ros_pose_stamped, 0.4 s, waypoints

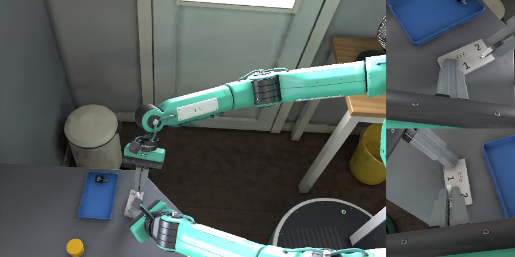R 819 -105 55, 18 65 -74, 97 -26 1, 5. L 840 -39 30, 48 -57 -67, -77 -64 0, 0. Camera 789 406 1079, -12 -57 -82, -99 10 7
right_pose: {position: {x: 0.8191, y: -0.1047, z: 0.0546}, orientation: {x: -0.739, y: -0.570, z: -0.286, w: 0.216}}
right_gripper: {position: 0.0049}
left_pose: {position: {x: 0.8400, y: -0.0388, z: 0.0303}, orientation: {x: 0.828, y: -0.386, z: 0.369, w: 0.171}}
left_gripper: {position: 0.0000}

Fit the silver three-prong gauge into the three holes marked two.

right_pose: {position: {x: 0.8219, y: -0.1053, z: 0.0533}, orientation: {x: -0.739, y: -0.569, z: -0.287, w: 0.220}}
right_gripper: {position: 0.0000}
left_pose: {position: {x: 0.8376, y: -0.0393, z: 0.0194}, orientation: {x: 0.829, y: -0.392, z: 0.360, w: 0.171}}
